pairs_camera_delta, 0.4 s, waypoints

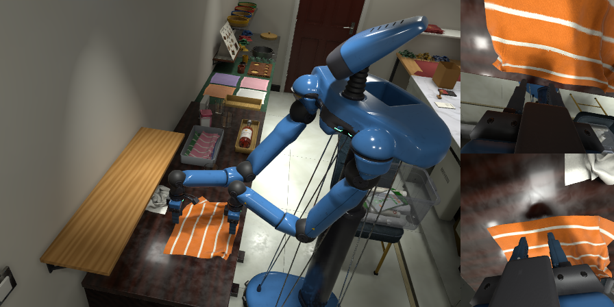R -240 288 1585, -8 82 57, 17 -55 82, 42. L 14 331 1563, -6 82 57, 17 -55 82, 42. Base. Camera 1247, 7 -82 -57

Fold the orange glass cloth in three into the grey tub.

R: position x=-8 y=+62 z=+40 rotation rx=+0.1 ry=-0.3 rz=-0.5 | L: position x=-6 y=+57 z=+40 rotation rx=+0.2 ry=-0.5 rz=-0.1 | base forward=+0 left=+0 turn_left=+0.0
